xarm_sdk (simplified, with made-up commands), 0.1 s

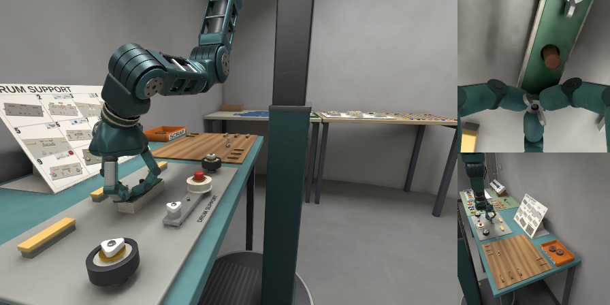R 156 419 30, 0 0 -100, -99 14 0, 11, tips 0 -13 136, 13 7 136, -11 6 135. Base. Camera -168 720 234, 33 -90 -28, -94 -34 -1
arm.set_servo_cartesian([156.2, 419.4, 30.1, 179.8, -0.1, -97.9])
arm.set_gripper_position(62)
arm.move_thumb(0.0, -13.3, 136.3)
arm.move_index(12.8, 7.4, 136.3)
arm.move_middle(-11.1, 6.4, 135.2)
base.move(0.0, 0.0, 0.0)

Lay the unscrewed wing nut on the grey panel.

arm.set_servo_cartesian([155.3, 418.5, 31.9, 179.8, -0.1, -97.9])
arm.set_gripper_position(0)
arm.move_thumb(0.0, -8.3, 133.3)
arm.move_index(5.3, 3.7, 131.4)
arm.move_middle(-5.4, 3.2, 131.7)
